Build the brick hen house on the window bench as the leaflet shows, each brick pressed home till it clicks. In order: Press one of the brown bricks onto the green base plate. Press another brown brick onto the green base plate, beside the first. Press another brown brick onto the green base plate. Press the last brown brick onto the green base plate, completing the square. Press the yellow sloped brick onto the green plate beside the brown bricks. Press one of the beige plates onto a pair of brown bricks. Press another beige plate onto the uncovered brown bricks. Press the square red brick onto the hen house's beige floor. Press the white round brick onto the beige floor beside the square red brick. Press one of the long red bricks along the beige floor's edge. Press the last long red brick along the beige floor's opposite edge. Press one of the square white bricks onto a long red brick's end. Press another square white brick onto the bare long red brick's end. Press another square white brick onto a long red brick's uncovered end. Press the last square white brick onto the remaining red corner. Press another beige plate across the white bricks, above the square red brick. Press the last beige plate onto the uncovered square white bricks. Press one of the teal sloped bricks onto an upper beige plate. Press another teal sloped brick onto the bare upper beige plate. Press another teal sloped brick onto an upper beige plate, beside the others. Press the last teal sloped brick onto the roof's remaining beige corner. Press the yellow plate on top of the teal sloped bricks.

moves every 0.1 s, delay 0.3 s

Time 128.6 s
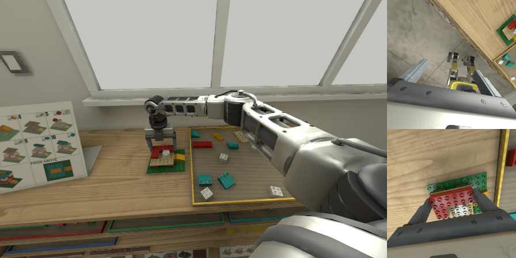C535 R462606354500600498600500506095e528542329 L408519257500600500584500554110e401477186 E467535

R500503500500500500514
R500503500500500500512
hold
hold
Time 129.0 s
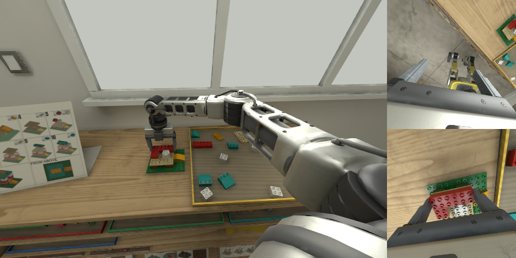C535 R462606354500600499600500506106e528542329 L408519257500600500584500554110e401477186 E467535

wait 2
R500492500
R502483501e504489501
R509477503e511485502
R520477506500500500504
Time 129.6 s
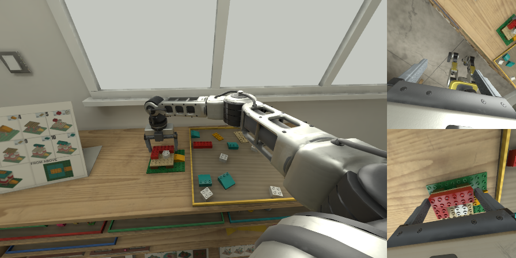C535 R462606354500600499600500506107e528542329 L408519257500600500584500554110e401477186 E467535

R533485511
R544495515500501500500
R549504516
R549508516500501500500
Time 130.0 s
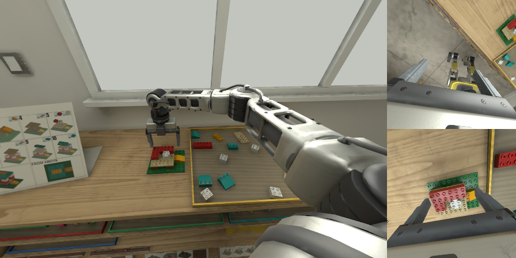C535 R468598356500600499600500506110e537538331 L408520257500600500584500554110e401478186 E467535

R549509515
R547507515501501500500
R541507513501502500500
R534507511
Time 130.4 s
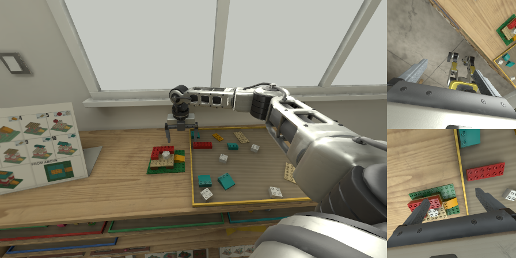C535 R489600363500600499600500505110e554539329 L408520257500600500584500554110e401478186 E467535

R523509508
R514509505
R507506502
hold
